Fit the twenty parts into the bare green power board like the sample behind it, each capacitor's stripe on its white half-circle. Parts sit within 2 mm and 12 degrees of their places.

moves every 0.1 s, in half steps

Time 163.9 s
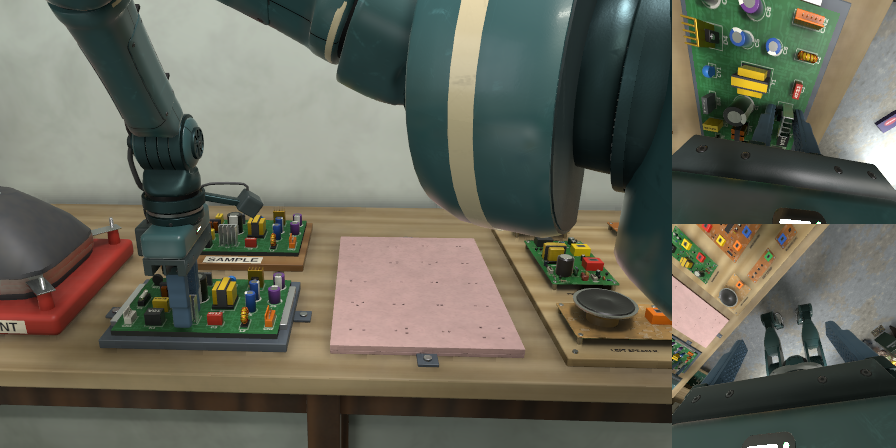C521 R619506364500600499583500444110e668462308 L455593406500600500494500400024e455481357

hold
hold
hold
L500488500
L500470500
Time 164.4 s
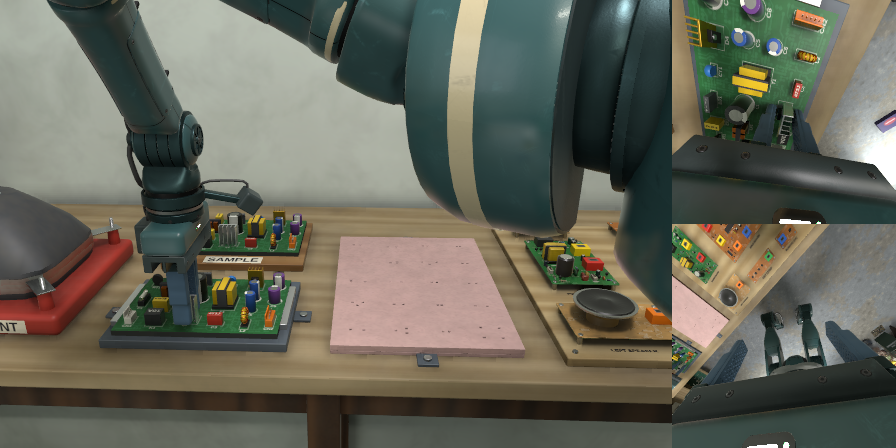C521 R619506364500600499583500444110e668462308 L455591406500600500494500400024e455481356

L501448499
L500428500500500500540
L492416506500500500540
L479412514500500500540
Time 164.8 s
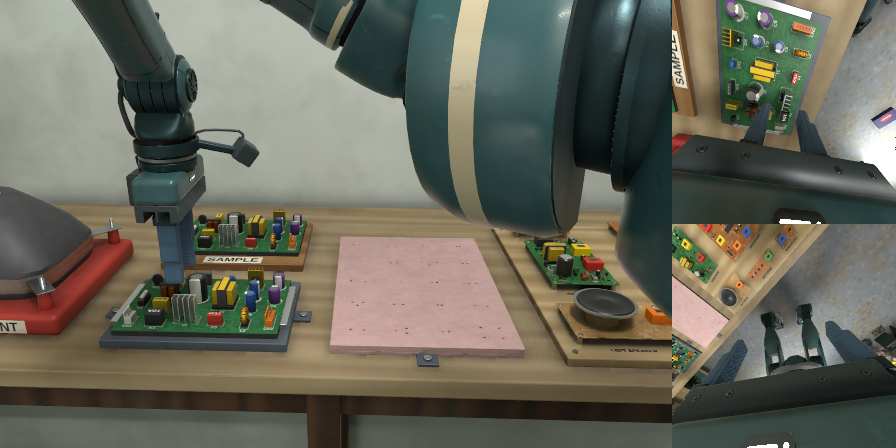C521 R619506364500600499583500444110e668462308 L454575407499600500494500400041e457475349

L463422523499500499540
L453436531499500499540
L452454532500500500540
L458468529500500500540
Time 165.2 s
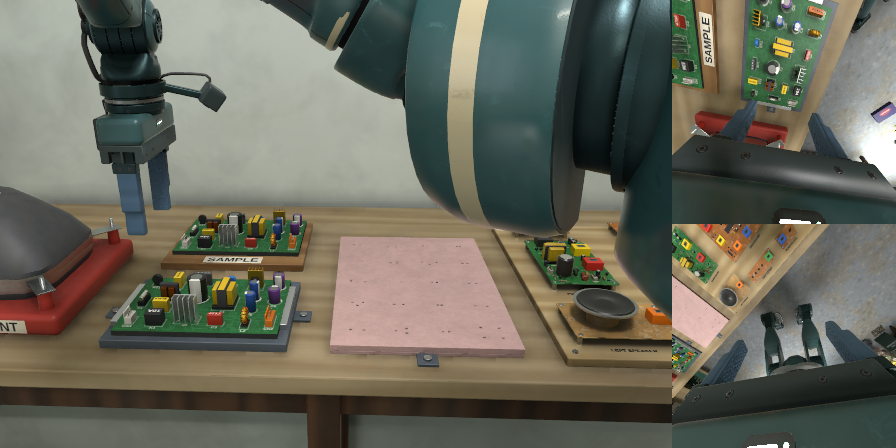C521 R619506364500600499583500444110e668462308 L444563413500600500494500400077e456474346

L469482523500500500537
L478490515e502502513
L489496506
hold
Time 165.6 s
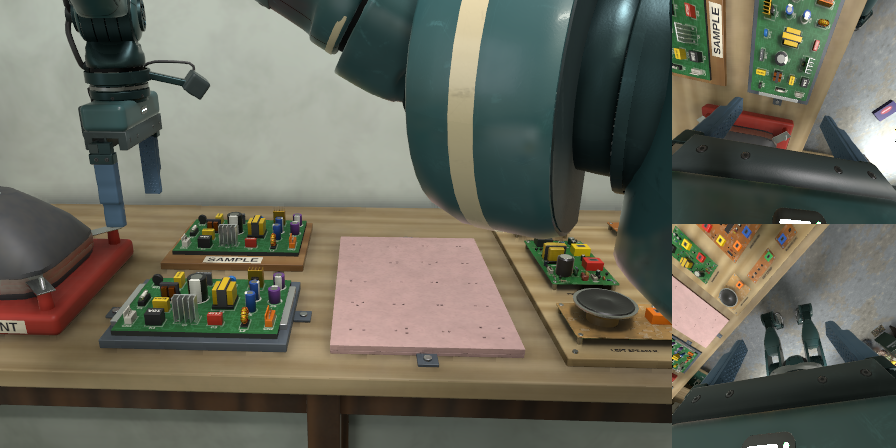C521 R619506364500600499583500444110e668462308 L441561416500600499494499400110e456475349

hold
hold
hold
hold
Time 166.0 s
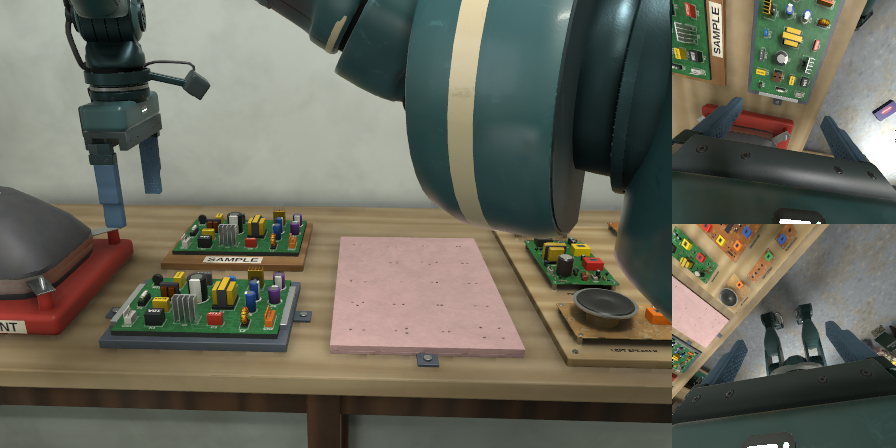C521 R619506364500600499583500444110e668462308 L441561416500600500494499400110e456475349

hold
hold
hold
hold
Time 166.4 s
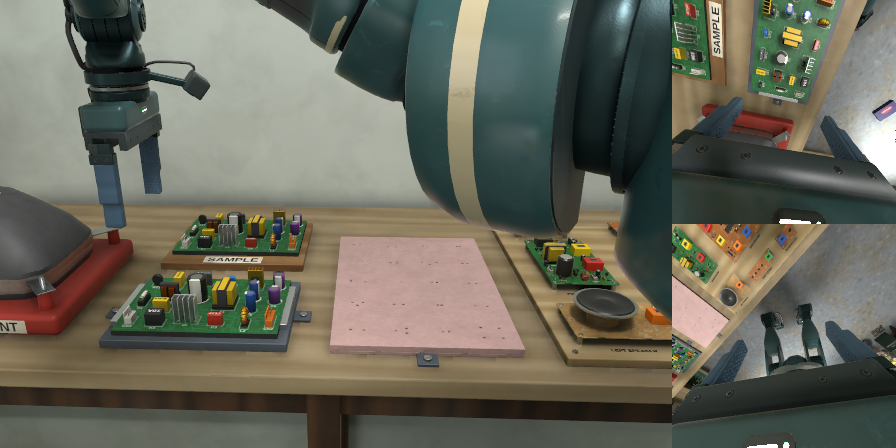C521 R619506364500600499583500444110e668462308 L441561416500600500494499400110e456475349

done
